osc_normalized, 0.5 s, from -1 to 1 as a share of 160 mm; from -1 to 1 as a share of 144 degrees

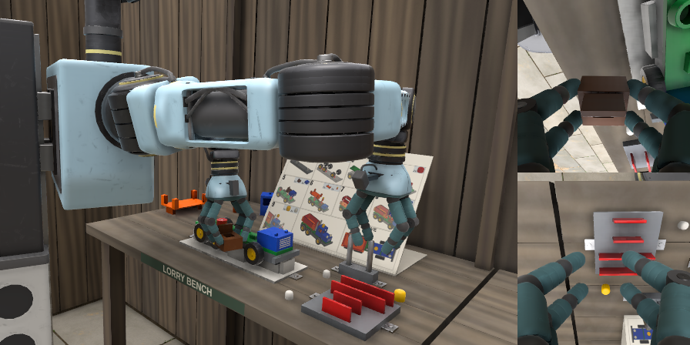R 433 -331 160, 0 0 -100, -32 95 0, 34, tips 18 -25 131, 19 25 131, -19 25 131, -19 -25 131. L 297 -31 88, 0 -17 -98, 100 2 0, 40, tips 18 28 130, 19 -28 131, -19 -28 131, -19 28 130. Base. Camera -83 -817 389, 49 85 -18, 87 -49 4

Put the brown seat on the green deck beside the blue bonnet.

[0.000, 0.000, 0.000, 0.000, 0.000, 0.000, 0.39, 0.000, 0.000, 0.000, 0.000, 0.000, 0.000, 0.000, 0.000, 0.000, 0.000, 0.000, 0.000, 0.467, 0.220, 0.119, 0.002, 0.000, 0.088, 0.56, 0.000, 0.000, 0.000, 0.000, -0.006, 0.000, 0.000, 0.000, 0.000, 0.000, 0.000, 0.000, 0.000, 0.000, 0.000]
